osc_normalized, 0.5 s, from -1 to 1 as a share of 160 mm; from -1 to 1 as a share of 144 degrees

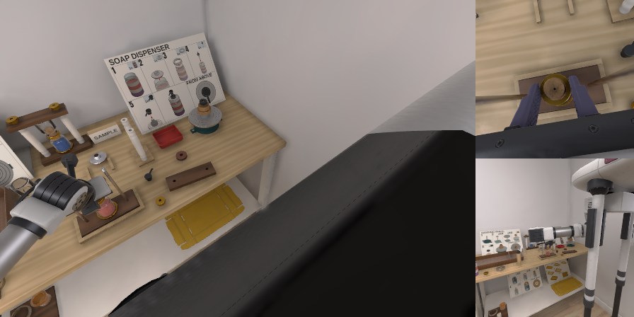R 725 94 102, 55 0 -84, 1 -100 1, 41. Base. Head -36 50. Camera 232 -45 650, 52 -38 -77, -59 -81 0

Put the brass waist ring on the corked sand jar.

[-0.001, 0.000, 0.003, 0.001, -0.001, 0.000, -0.01, 0.000, 0.000, 0.000, 0.000, 0.000]
